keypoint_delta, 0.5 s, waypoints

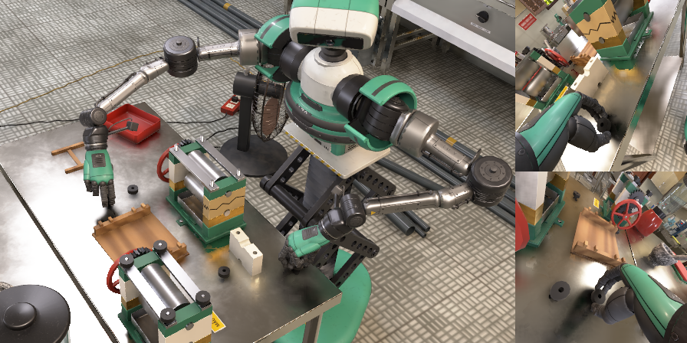R -326 1167 1320, 0 100 0, 27 0 -96, 23, tips 15 28 124, 24 66 126, 6 65 126, -10 43 56, -22 42 51. L 188 1166 1110, 0 100 0, 100 0 4, 23, tips 15 -28 125, 24 -65 126, 6 -66 125, -10 -43 56, -22 -42 51. Base. Camera 1183, 5 62 78, 100 -7 0

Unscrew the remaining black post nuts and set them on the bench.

R500500500497500511503500490t500495500i500505500m500507500r500498503l500498502 L500500500512501500489501499t500506500i500495500m500495500r500501503l500501502 B500500500
